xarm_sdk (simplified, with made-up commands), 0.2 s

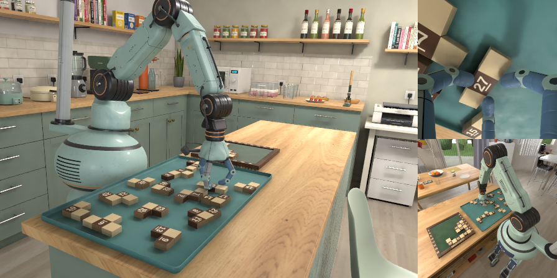R -99 -484 867, 0 -1 -100, 99 12 0, 38, tips 0 -28 133, 23 14 133, -21 14 134. Base. Camera -940 -890 1245, 87 44 -24, 46 -89 5
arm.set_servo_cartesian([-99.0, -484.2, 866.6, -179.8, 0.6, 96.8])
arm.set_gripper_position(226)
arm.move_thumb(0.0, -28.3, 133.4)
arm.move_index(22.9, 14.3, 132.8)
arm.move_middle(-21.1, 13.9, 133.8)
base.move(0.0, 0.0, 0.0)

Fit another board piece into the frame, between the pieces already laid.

arm.set_servo_cartesian([-99.0, -484.2, 865.6, -179.9, 0.5, 96.8])
arm.set_gripper_position(132)
arm.move_thumb(0.0, -24.3, 131.3)
arm.move_index(18.5, 10.8, 130.9)
arm.move_middle(-18.7, 10.6, 131.6)
base.move(-0.1, 0.0, 0.0)
